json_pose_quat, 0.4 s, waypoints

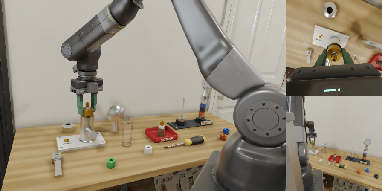R 642 -45 136, 0 0 -100, -18 -98 0, 46. Base. Camera 91 495 415, 48 -84 -26, -85 -51 8
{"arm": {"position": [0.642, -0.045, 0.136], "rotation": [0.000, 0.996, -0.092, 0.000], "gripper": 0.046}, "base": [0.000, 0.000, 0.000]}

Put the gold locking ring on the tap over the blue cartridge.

{"arm": {"position": [0.641, -0.046, 0.135], "rotation": [0.000, 0.835, -0.550, -0.001], "gripper": 0.036}}
